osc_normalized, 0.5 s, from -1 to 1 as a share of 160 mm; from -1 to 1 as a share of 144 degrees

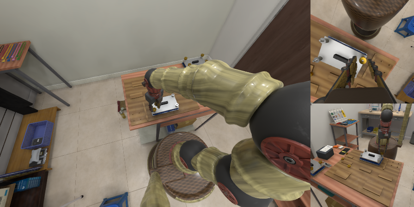R 347 116 116, 0 0 -100, -52 85 0, 37. Camera 36 179 755, 46 -10 -88, -21 -98 0

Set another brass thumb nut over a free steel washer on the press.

[0.430, -0.357, 0.033, 0.001, -0.001, 0.036, 0.33]
